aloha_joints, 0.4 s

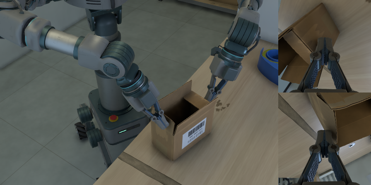R joints 112 26 -113 79 -70 50 -138, 650 -64 153, 27 38 -89, -14 93 35, 0. L joints 90 39 -85 84 101 -71 22, 592 129 107, 5 -42 -90, 36 85 -38, 0. Torso joints 263. Camera 1141 -311 753, -70 27 -67, 41 91 -6
[1.567, 0.676, -1.475, 1.468, 1.755, -1.234, 0.384, 0.00, 1.950, 0.459, -1.964, 1.384, -1.227, 0.870, -2.416, 0.00, 0.263]

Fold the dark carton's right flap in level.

[1.567, 0.677, -1.476, 1.468, 1.755, -1.233, 0.386, 0.00, 1.949, 0.423, -1.971, 1.397, -1.249, 0.849, -2.360, 0.00, 0.263]
